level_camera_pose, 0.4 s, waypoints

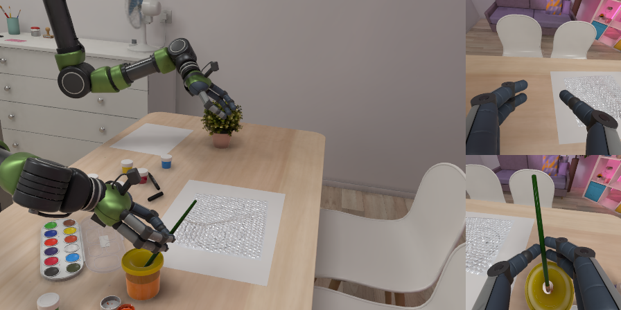R -99 452 666, 84 55 -6, -1 -9 -100, 3, tips 0 -11 145, 12 9 146, -12 9 147. L 2 358 1201, 74 62 -24, -31 0 -95, 50, tips 0 34 146, 12 -33 147, -12 -33 147. Camera 569, 2 38 92, 100 -6 0
R475613416584555494499491400003t500500500i500500500m500500500 L500589550574562476469500405050t500500500i500500500m500500500

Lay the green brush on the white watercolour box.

R490590418584554494499491400000t500508497i500494497m500494498 Li500499500
